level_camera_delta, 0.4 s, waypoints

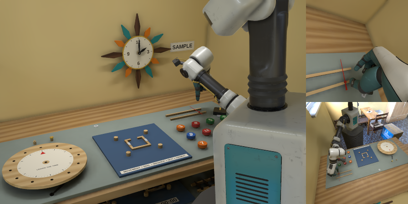R 195 497 1324, 0 100 0, 23 0 97, 10, tips 15 29 124, 15 64 126, 6 44 74, -10 40 67, -21 39 60. Base. Camera 590, 0 37 93, 100 0 0

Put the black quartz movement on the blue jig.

R544503509499569499500t500500500i499501499m500500500r500500500l500500500 B500500500
